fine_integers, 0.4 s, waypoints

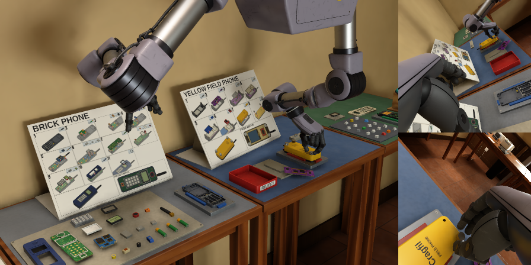R 187 -332 60, 0 0 -100, -95 -32 0, 18, tips 15 30 124, 22 64 126, 5 63 125, -11 40 66, -27 38 59. L 320 281 293, 0 -17 -98, -18 97 -17, 96, tips 15 12 123, 26 -105 124, 5 -106 125, -16 -106 122, -40 -102 103. Base. Camera -834 987 767, 73 -58 -36, -63 -78 -3
18681,-33155,5958,25511,-18284,8,1848,1494,3002,12417,2192,6351,12564,500,6349,12521,-1131,4012,6601,-2709,3782,5944,31971,28089,29330,2757,-30997,2692,9600,1504,1204,12307,2592,-10548,12442,500,-10625,12529,-1612,-10634,12168,-3973,-10205,10317,0,0,0

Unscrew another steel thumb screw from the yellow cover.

18455,-33094,5650,25746,-18100,47,403,1498,3674,12420,2052,5335,12477,500,5487,12530,-1133,4012,6611,-2736,3776,5954,31968,28091,29335,2757,-30997,2692,9600,1500,1198,12309,2592,-10543,12443,500,-10619,12530,-1612,-10633,12168,-3972,-10202,10319,3,0,0
